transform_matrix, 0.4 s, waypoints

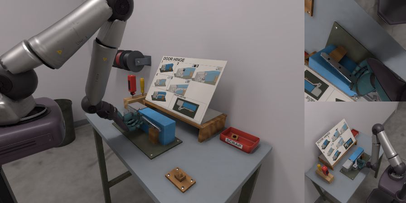R 465 3 82, 100 0 -4, -4 -7 -100, 23, tips 14 26 125, 21 65 126, 4 64 126, -12 64 122, -28 62 109. Base. Camera 116 -547 416, 57 74 -35, 79 -61 -1
matrix: 0.003 -0.045 0.999 0.465 -0.998 -0.069 0.000 0.003 0.069 -0.997 -0.045 0.082; gripper: 0.023; thumb: 0.014 0.026 0.125; index: 0.021 0.065 0.126; middle: 0.004 0.064 0.126; ring: -0.012 0.064 0.122; little: -0.028 0.062 0.109
base: 0.000 0.000 0.000

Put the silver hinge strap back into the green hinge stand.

matrix: -0.001 -0.035 0.999 0.465 -0.997 -0.080 -0.003 0.003 0.081 -0.996 -0.035 0.082; gripper: 0.047; thumb: 0.014 0.014 0.125; index: 0.021 0.078 0.126; middle: 0.003 0.077 0.126; ring: -0.012 0.075 0.122; little: -0.028 0.076 0.109
